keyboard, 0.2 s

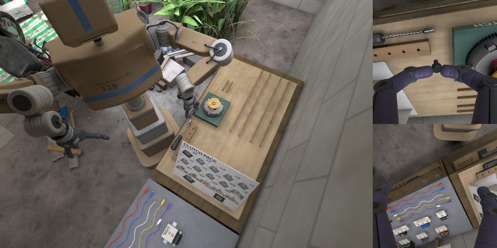R -413 687 196, 0 100 0, 87 0 49, 126, tips 0 -74 146, 0 74 147. L 3 987 476, 15 98 -12, 60 1 80, 9, tips 0 15 130, 0 -10 131. Base. Camera 1961, -4 92 39, 100 4 0

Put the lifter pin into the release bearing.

L> d35 r12 w29 q2 x9
